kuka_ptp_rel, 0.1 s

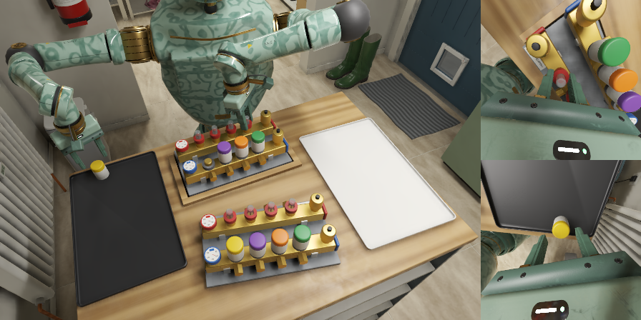R joints 130 76 -106 117 -120 117 -34, 438 -373 84, 0 0 -100, 58 -81 0, 55. L joints 137 19 -104 126 140 -96 10, 364 72 93, 8 15 -99, 87 -49 0, 28. Torso joints 217. Base. Camera 1056 15 767, -63 3 -78, 10 99 -4

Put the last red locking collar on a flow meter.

R: PTP_REL {A1 -1.71, A2 0.42, A3 -0.20, A4 0.53, A5 -0.18, A6 -2.12, A7 1.16}
L: PTP_REL {A1 0.12, A2 0.03, A3 0.05, A4 0.01, A5 0.19, A6 -0.05, A7 -0.03}
L: GRIP(0.2)
